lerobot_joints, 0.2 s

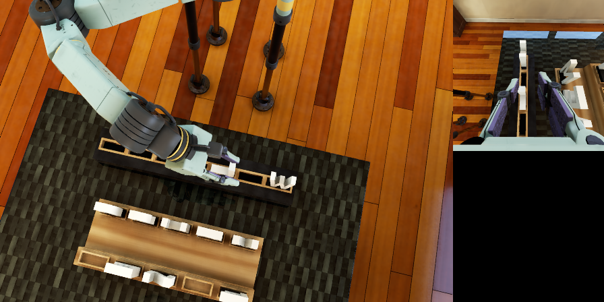R joints 63 83 -71 121 -65 77 -33, 622 121 900, -3 64 -77, 100 4 0, 36. Torso joints 580. Base. Camera 784 156 1745, -23 -6 -97, -27 96 1
{"j1.pos": 62.7, "j2.pos": 82.6, "j3.pos": -71.0, "j4.pos": 121.3, "j5.pos": -64.7, "j6.pos": 76.6, "j7.pos": -33.2, "grip.pos": 30, "t1.pos": 580.1, "forward.pos": 0.0, "left.pos": 0.0, "turn_left.pos": 0.0}

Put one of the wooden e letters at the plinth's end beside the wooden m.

{"j1.pos": 57.7, "j2.pos": 84.7, "j3.pos": -69.5, "j4.pos": 111.7, "j5.pos": -63.1, "j6.pos": 78.9, "j7.pos": -36.7, "grip.pos": 30, "t1.pos": 580.0, "forward.pos": -0.2, "left.pos": 0.2, "turn_left.pos": 0.0}
